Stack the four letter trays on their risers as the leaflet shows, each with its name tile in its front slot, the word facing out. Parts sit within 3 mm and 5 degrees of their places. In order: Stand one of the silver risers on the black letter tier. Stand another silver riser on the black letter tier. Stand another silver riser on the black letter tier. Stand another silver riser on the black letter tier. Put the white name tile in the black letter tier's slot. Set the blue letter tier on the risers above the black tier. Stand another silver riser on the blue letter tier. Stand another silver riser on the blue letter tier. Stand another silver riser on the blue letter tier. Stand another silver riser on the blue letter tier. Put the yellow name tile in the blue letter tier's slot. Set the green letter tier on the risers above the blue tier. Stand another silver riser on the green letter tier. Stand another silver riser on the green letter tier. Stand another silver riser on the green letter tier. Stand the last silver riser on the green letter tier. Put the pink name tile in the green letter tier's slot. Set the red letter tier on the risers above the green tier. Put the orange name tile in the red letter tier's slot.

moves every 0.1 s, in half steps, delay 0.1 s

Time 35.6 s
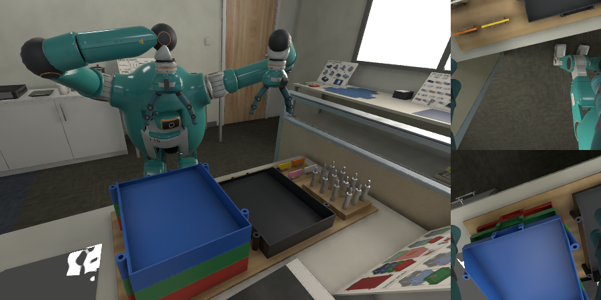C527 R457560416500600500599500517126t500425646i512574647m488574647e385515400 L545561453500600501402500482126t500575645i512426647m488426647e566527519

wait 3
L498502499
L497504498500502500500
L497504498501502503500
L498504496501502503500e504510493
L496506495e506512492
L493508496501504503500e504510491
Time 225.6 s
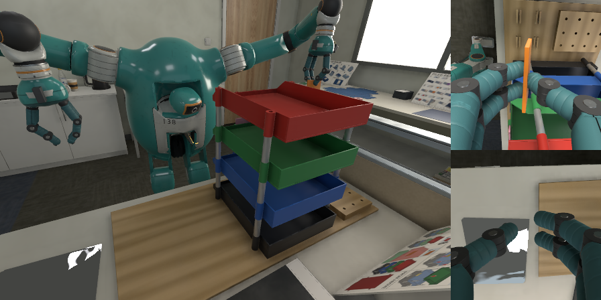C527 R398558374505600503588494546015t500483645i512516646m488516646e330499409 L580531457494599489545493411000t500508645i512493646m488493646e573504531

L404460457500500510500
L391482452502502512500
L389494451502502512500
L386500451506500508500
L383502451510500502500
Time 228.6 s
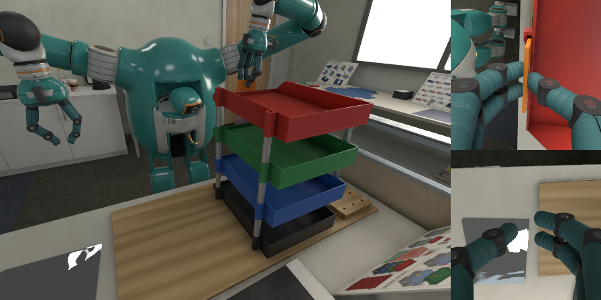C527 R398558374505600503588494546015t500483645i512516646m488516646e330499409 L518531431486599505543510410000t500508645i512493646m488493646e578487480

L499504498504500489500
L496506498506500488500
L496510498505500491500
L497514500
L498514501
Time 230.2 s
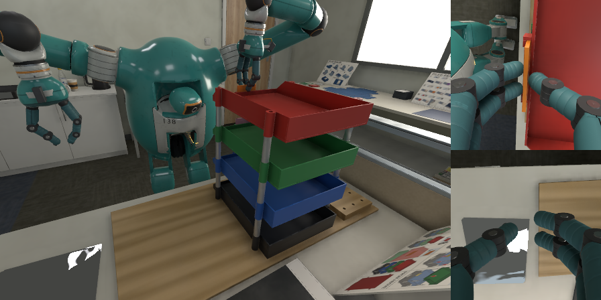C527 R398558374505600503588494546015t500483645i512516646m488516646e330499409 L517535430494599509544511411005t500512645i512489646m488490647e577487474

L500498500
L500492500
L500478500i500499500m500499500
L500458500t500504500i500496500m500496500e490482500
L500430500t500512500i500488500m500487500e485474497
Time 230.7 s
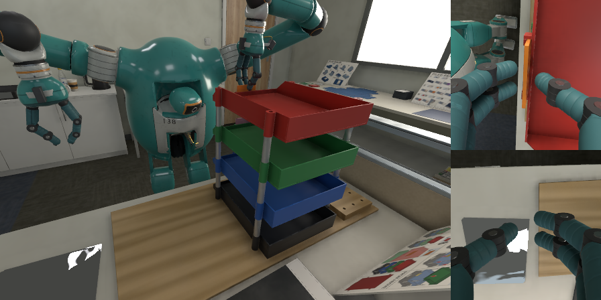C527 R398558374505600503588494546015t500483645i512516646m488516646e330499409 L517532430494599509544510411017t500518645i512484647m488484647e577486474

L498404501t500516500i500484500m500484500e482468497
L496390514t500512500e476462496
L492394532e479464506
L488424561e488474523
L484460582502500499500e499486540
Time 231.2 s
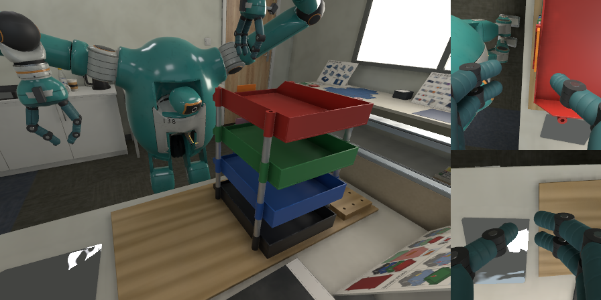C527 R398558374505600503588494546015t500483645i512516646m488516646e330499409 L516507434494599509544510411048t500533645i512468647m488468647e572477475

L486484575
L490496552
L495500525
hold
hold
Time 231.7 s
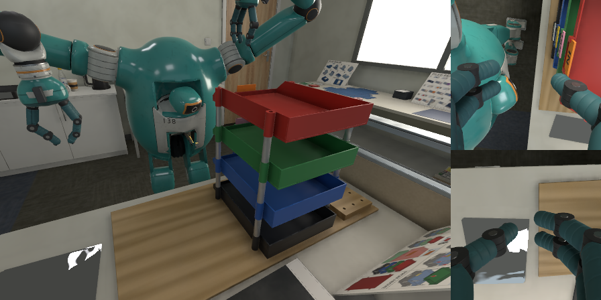C527 R398558375505600503588494546015t500483645i512516646m488516646e330499409 L514501450495599509544510411050t500534645i512467647m488467647e572476483

hold
hold
hold
hold
hold
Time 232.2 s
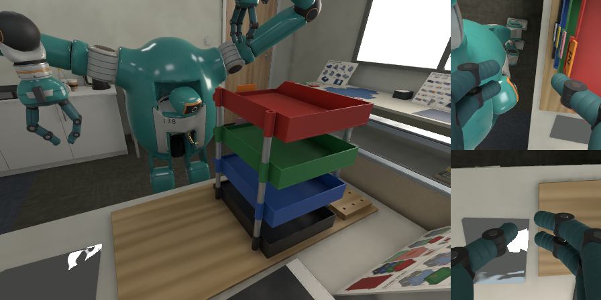C527 R398558374505600503588494546015t500483645i512516646m488516646e330499409 L514501450495599509544511411050t500534645i512467647m488467647e572476483

hold
hold
hold
hold
hold
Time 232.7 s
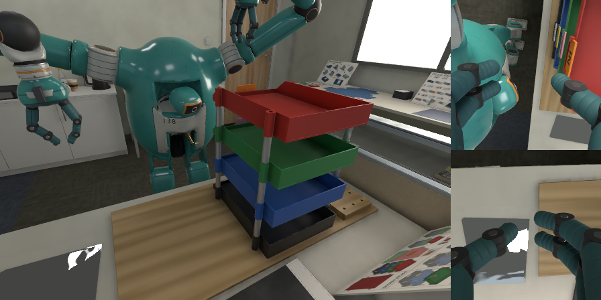C527 R398558374505600503588494546015t500483645i512516646m488516646e330499409 L514501450495599509544511411050t500534645i512467647m488467647e572476483

done
